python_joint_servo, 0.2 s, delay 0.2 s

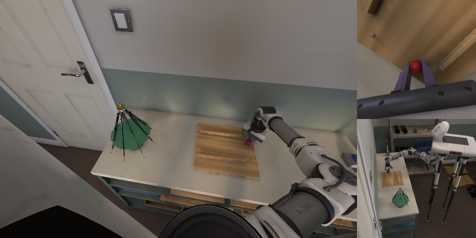R joints 43 83 -104 73 -93 74 -130, 837 -66 22, 0 -1 -100, 30 95 -1, 25. Torso joints 679. Base. Head 30 47. Camera 239 40 711, 59 34 -73, 50 -87 0
arm.servo_j([0.746, 1.443, -1.821, 1.277, -1.631, 1.300, -2.276])
arm.gripper.move(0.025)
torso.move(0.679)
base.move(0.000, 0.000, 0.000)
head.move(0.525, 0.821)

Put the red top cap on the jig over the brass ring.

arm.servo_j([0.784, 1.494, -1.801, 1.403, -1.638, 1.302, -2.237])
arm.gripper.move(0.000)
